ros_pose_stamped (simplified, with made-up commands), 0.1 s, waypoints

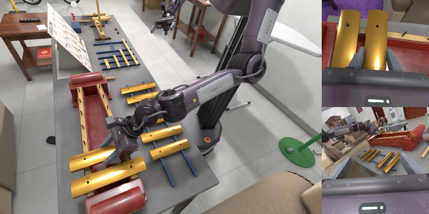R 335 -142 951, 34 94 -7, 88 -34 -33, 110. L 581 553 825, 63 21 -75, 31 -95 0, 48. Base. Camera 485 819 1345, -15 -66 -73, -99 10 11
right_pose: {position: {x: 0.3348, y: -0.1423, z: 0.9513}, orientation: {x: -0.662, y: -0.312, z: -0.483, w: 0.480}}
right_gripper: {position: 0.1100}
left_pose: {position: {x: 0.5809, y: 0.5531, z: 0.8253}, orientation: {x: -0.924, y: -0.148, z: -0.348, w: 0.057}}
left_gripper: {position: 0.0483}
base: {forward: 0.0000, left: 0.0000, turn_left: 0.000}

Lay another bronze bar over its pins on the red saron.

right_pose: {position: {x: 0.3344, y: -0.1430, z: 0.9513}, orientation: {x: -0.662, y: -0.312, z: -0.484, w: 0.480}}
left_pose: {position: {x: 0.5801, y: 0.5531, z: 0.8225}, orientation: {x: -0.924, y: -0.144, z: -0.350, w: 0.055}}
left_gripper: {position: 0.0383}
base: {forward: -0.0003, left: 0.0000, turn_left: 0.000}
